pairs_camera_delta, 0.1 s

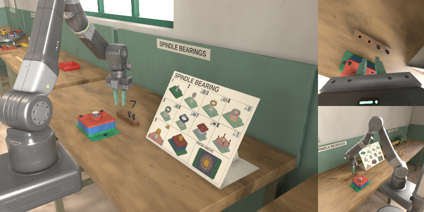R -176 -17 1339, 1 93 37, 92 13 -36, 26. Base. Camera 576, -2 -93 -37

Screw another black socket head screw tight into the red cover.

position x=+27 y=+6 z=+11 rotation rx=-0.4 ry=-17.0 rz=-7.0 | base forward=+0 left=+0 turn_left=+0.0
